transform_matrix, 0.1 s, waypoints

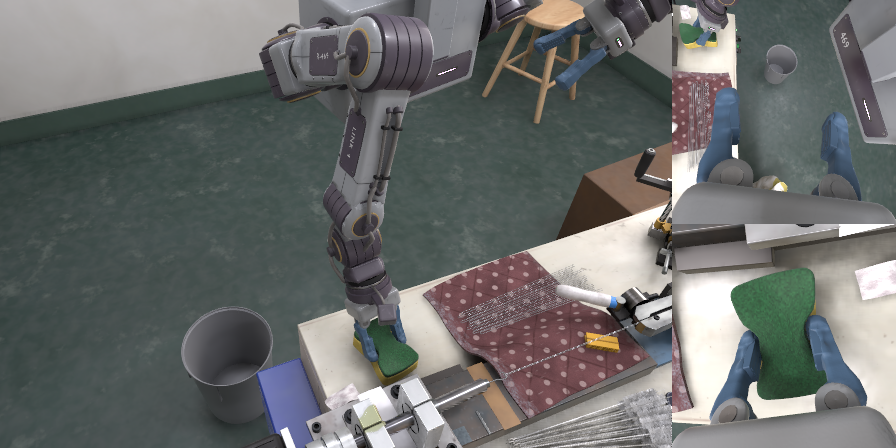R 385 -278 778, 49 -1 -87, -1 -100 0, 38. L 304 54 1121, -38 -65 -65, -90 43 9, 72. Base. Camera 727 -581 1512, -59 37 -72, 54 84 0
right matrix: 0.871 -0.007 0.491 0.385 -0.004 -1.000 -0.007 -0.278 0.491 0.004 -0.871 0.778; gripper: 0.038
left matrix: -0.226 -0.896 -0.382 0.304 -0.621 0.435 -0.653 0.054 0.751 0.089 -0.654 1.121; gripper: 0.072
base: 0.000 0.000 0.000

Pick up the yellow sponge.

right matrix: 0.876 -0.008 0.482 0.390 -0.011 -1.000 0.003 -0.283 0.482 -0.008 -0.876 0.831; gripper: 0.036
left matrix: -0.226 -0.896 -0.382 0.304 -0.621 0.435 -0.652 0.054 0.751 0.090 -0.655 1.121
